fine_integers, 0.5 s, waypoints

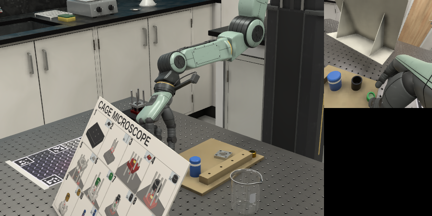R 667 77 52, 3 36 -93, 100 -4 2, 15, tips 19 32 149, 21 80 150, 8 52 90, -13 48 80. Camera 1519 1018 660, -63 -69 -36, -73 68 -3
66716,7749,5221,-20692,-19936,-3984,1456,1937,3242,14863,2065,8010,14998,824,5206,8976,-1335,4845,7978

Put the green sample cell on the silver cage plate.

66789,8546,3380,-20673,-19924,-4000,1852,1937,2942,14863,1965,8210,14998,820,5213,8994,-1338,4875,7940
